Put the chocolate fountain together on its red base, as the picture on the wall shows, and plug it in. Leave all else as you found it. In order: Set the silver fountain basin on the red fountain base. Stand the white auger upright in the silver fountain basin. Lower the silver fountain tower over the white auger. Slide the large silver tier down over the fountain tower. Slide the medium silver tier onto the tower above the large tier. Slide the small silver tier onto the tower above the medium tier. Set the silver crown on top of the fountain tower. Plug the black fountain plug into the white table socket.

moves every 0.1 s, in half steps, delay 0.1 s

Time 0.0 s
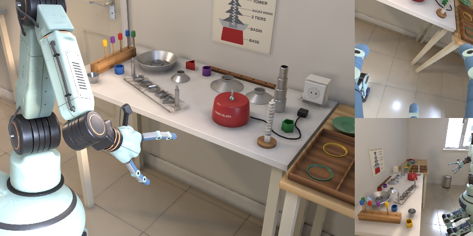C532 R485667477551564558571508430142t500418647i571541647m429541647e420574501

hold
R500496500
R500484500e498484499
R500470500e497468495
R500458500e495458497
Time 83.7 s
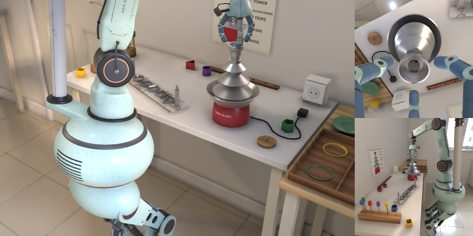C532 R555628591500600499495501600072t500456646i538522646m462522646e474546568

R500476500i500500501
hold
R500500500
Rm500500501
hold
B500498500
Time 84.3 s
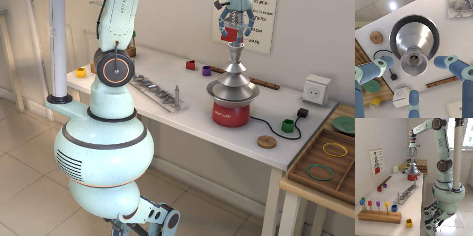C532 R555624591500600499495501600072t500456646i538522647m462523646e473546568

B500494500
B500488500
B500483500
B500479500
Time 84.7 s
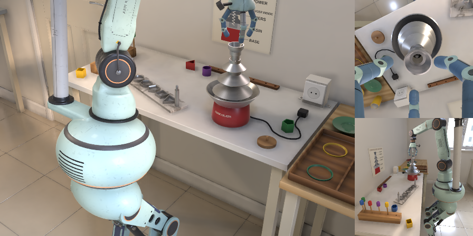C532 R557624589501600498495502600072t500456646i538522647m462522647e475546567

B501476500
B501473500
B501469500
B501466500
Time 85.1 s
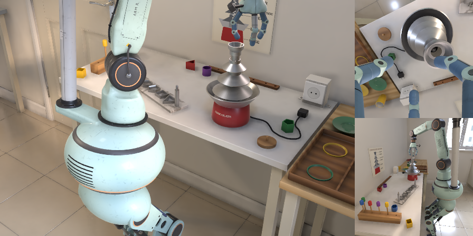C532 R567624583500600498495502600072t500456646i538522647m462522647e483546561

B501465500
B501464500
B501463500
B501463500
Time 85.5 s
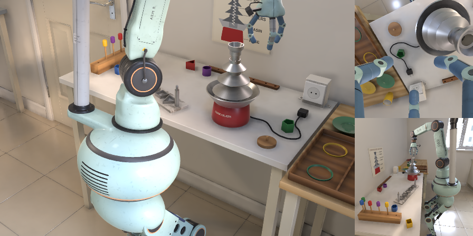C532 R579624574500600499495501600072t500456646i538522647m462522647e496546552

B500463500
B500464500
B501465500
B501467500
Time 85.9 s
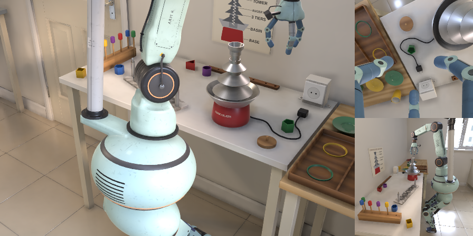C532 R592624564500600499495501600072t500456646i538522647m462522647e509546543

B501471500
B501474500
B501478500
B500481500
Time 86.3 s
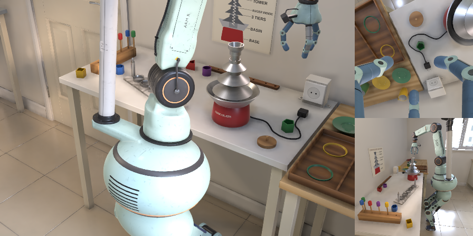C532 R603624557500600499495501600072t500456646i538522647m462522647e520546536

B500486500
B500491500
B500495500
hold
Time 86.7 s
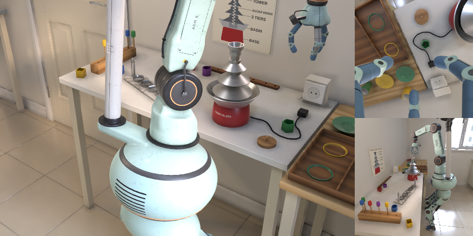C532 R607624554500600499495501600072t500456646i538522647m462522647e525546532

hold
R501502502t500501501i499499500m501499500
R503518512502502493500t500505501i495497500m504497500
R508538523505502488500t500505500
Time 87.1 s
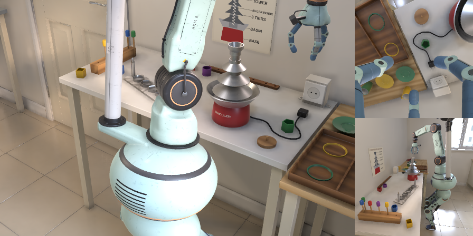C532 R608624555501600499496501600071t500456647i538521647m462522647e525546532

R513558534509504481500t500505500i495497500m505497500
R517572543512506476500t500506500i495497500m505497500
R519580549516506473500t500502499i498499499m502499499
R519582551518506473500t500506499i492496498m507496498
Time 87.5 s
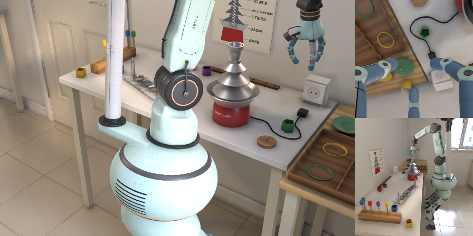C532 R611638563516599506499495600058t500463647i532518647m468519647e525546532

R519584551518506475500t500503499i496498499m504498499
R519586551517506477500t500507499i492495498m508495498
R520586553514506484500t500499501i502501501m499501501
R520586553510506491500t500498501
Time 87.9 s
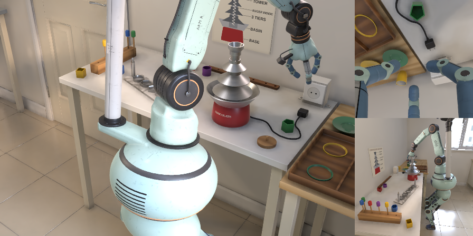C532 R616656574533593516501483598045t500469646i525514645m474515645e529548535

R522586552505506503500
R524586554501506512500
R524582554497506519500
R521578550493506522500
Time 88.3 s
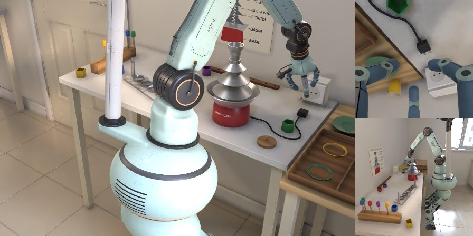C532 R621674585529594516507481598052t500466647i529517647m471517647e543555544

R518562539492504519500
R513544526495502514500
R505522513498502507500
hold
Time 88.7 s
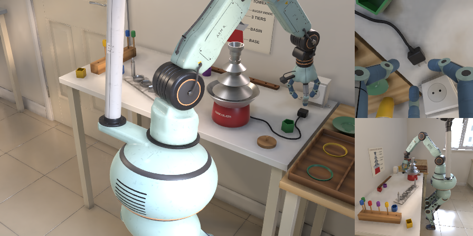C532 R624686593517598511512487598052t500466647i529517647m471517647e556567553

hold
hold
R500504500499506502500
R500510500498514507500
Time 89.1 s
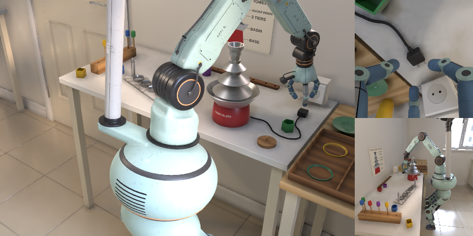C532 R624687593517598511512487598052t500466647i529517647m471517647e557568554

R500514500496520509500
R502516499494522510500
R502516499492524510500
R500518500495526512500
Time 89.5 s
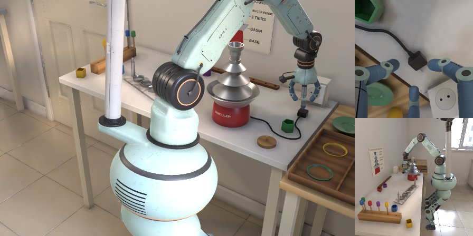C532 R624690593511599505528492596052t500466647i529517647m471517647e560571556

R502518499495526512500
R501518498494526510500
R502516499494526510500
R500518500495524512500
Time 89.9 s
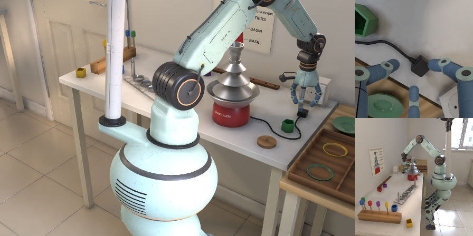C532 R624693592503600499547499588052t500466647i529517647m471517647e563576558

R500526500496518509500
R502536499497512505500
R500534500499506502500
R500526500
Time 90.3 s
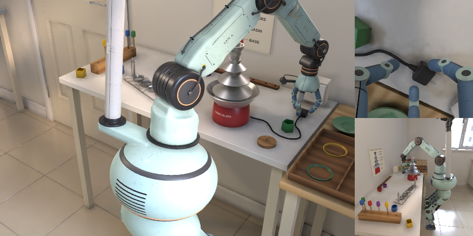C532 R624700592497600496557505582052t500466647i529517647m471517647e568582560

R500514500
hold
R500500500
Rt500512500i490494500m510494500
hold
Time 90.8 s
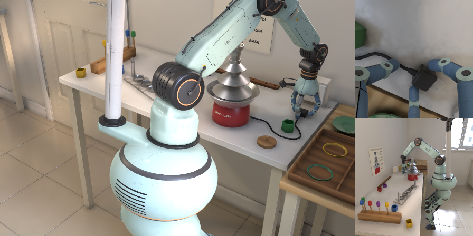C532 R624702592497600496557505582052t500466647i529517647m471517647e569584561

Rt500513500i489494500m511494500
R500500500t500506498i492496497m508495497
Rt500518492i476487488m524487488
Rt500529483i461479473m538479473
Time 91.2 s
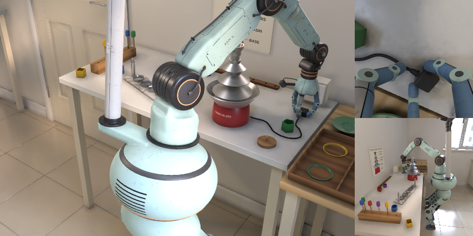C532 R624702592497600496557505582035t500478647i524512648m476512648e569583561

Rt500533478i454476462m546476462
Rt500524483
R500492500t500522484i456482465m544482465
R500480500t500521486i458483468m542483469
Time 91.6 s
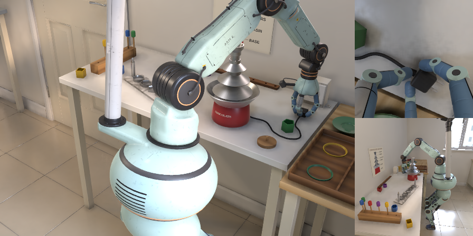C532 R624702592497600496557505582022t500489642i522505646m477505646e569584561

R500472500t500520487i459484470m541484471
R500468500t500519487i460485471
R500468500t500519488i461485472m540485473
R500468500t500518488i461486473m539486473
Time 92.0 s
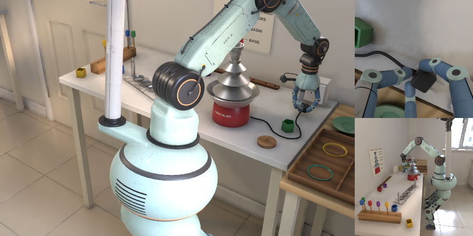C532 R624696592497600496557505582023t500488642i522505646m477505646e567581560

R500476500t500518489i462486474m539486474
Rm538486475
Rt500517489
hold
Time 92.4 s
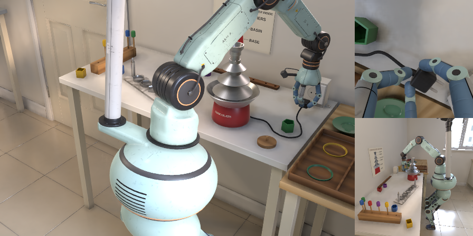C532 R624692592497600496557505582023t500488642i522505646m477505646e566578559

Ri463487476m537487476
R503498505496502501500t500516490i464487477m536487477
R510496516491502506500
R518496530488504509500m536487478
R527498540484504510500
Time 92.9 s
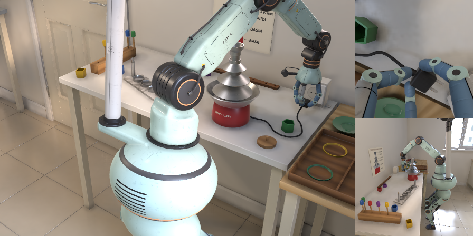C532 R625692593495600493558508581023t500488642i522505646m477505646e567581560

R527498540486504510500
R524498537491502506500t500515490i465488478m535488478
R519498526
hold
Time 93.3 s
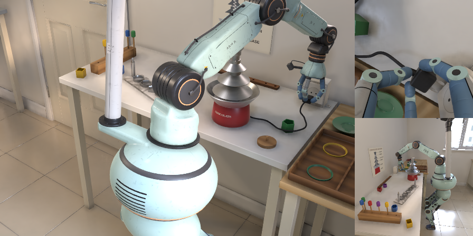C532 R630691602488598484559520578023t500488642i522505646m477505646e572594567

R501500502500500500500
hold
Rt500516490i464487477m536487477
R503498503
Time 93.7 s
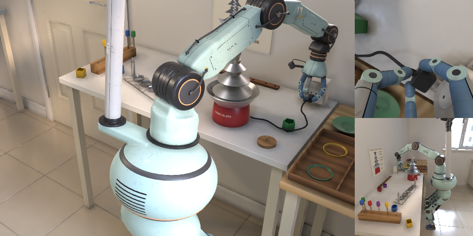C532 R631691603488598483559520578023t500488642i522505646m477505646e573596568

R509498510498502501500
R512498513497502503500
R509500512
R507500511i465488478m536488478
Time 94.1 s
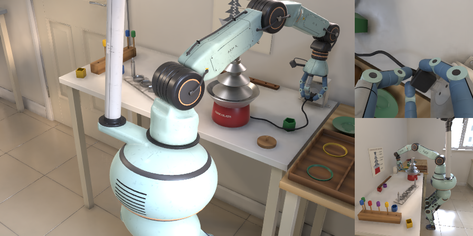C532 R633690605487597482559522578023t500488642i522505646m477505646e574600569

R506500509
R507498511
R507500511501500498500
R507500511503500497500m535488479
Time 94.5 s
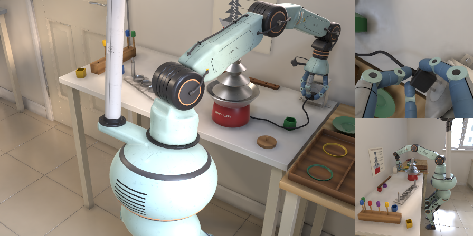C532 R634690607487597482559522578023t500488643i523504646m477505646e575604570

R507498511503500497500t500516490i465490479
R507498511505500497500i465490480m534490480
R509498510505500495500
R506498507503500497500
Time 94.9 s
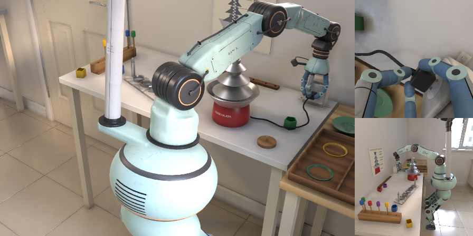C532 R635690608488598485560519578023t500487643i522504646m477504646e575603570

hold
hold
R503498503501500498500t500516490i466491480m533490481
R501498502t500512493i473493487m525490487
